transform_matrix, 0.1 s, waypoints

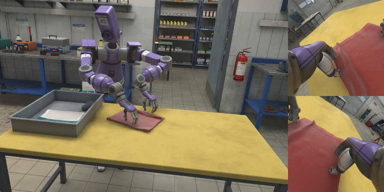R 668 45 832, 0 3 -100, 74 68 2, 57, tips 15 12 124, 21 83 126, 4 83 125, -12 84 122. L 544 202 839, 7 -5 -100, -71 -71 -2, 47, tips 13 -16 124, 21 -78 125, 4 -78 125, -13 -79 122. Base. Camera 1926 -231 1453, -91 26 -33, 25 97 5
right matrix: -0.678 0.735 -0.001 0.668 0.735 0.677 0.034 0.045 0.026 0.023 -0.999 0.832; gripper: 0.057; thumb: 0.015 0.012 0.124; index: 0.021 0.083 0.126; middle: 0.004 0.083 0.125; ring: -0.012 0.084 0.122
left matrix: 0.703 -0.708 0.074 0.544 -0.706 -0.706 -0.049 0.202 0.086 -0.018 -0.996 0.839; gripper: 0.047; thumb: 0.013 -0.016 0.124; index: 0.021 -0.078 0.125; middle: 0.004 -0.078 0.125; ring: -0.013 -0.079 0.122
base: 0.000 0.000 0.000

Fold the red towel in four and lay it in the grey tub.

right matrix: -0.661 0.750 -0.030 0.669 0.748 0.661 0.059 0.041 0.064 0.016 -0.998 0.831; gripper: 0.049; thumb: 0.015 0.016 0.124; index: 0.021 0.079 0.126; middle: 0.004 0.079 0.125; ring: -0.012 0.076 0.122
left matrix: 0.709 -0.701 0.077 0.537 -0.699 -0.713 -0.050 0.173 0.090 -0.019 -0.996 0.839; thumb: 0.015 -0.015 0.124; middle: 0.004 -0.079 0.125
base: 0.000 -0.001 0.000
